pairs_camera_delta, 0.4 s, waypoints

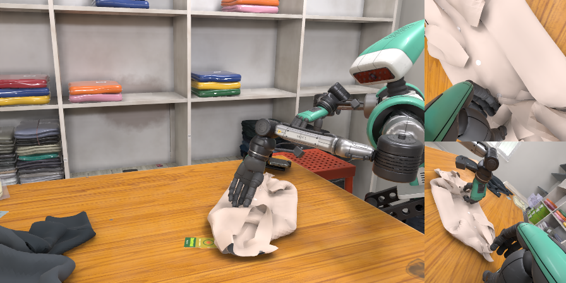R 316 5 1292, -25 96 15, -87 -15 -48, 35, tips 15 22 125, 21 72 126, 4 72 125, -12 73 122, -28 75 109. L 91 176 1036, -34 82 -46, 11 -46 -88, 24, tips 15 -27 125, 21 -66 126, 4 -67 126, -12 -67 122, -28 -69 109. Camera 484, 1 -96 -27

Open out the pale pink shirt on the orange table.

R: position x=+0 y=+0 z=+0 grip=+1 thumb thumb_x=+0 thumb_y=+0 thumb_z=+0 index index_x=+0 index_y=+0 index_z=+0 middle middle_x=+0 middle_y=+0 middle_z=+0 ring ring_x=+0 ring_y=+0 ring_z=+0 little little_x=+0 little_y=+0 little_z=+0 | L: position x=+0 y=+0 z=+0 rotation rx=+0.1 ry=+0.1 rz=-0.1 grip=-13 thumb thumb_x=+0 thumb_y=-7 thumb_z=+0 index index_x=+0 index_y=+7 index_z=+0 middle middle_x=+0 middle_y=+7 middle_z=+0 ring ring_x=+0 ring_y=+5 ring_z=+0 little little_x=+0 little_y=+5 little_z=+0
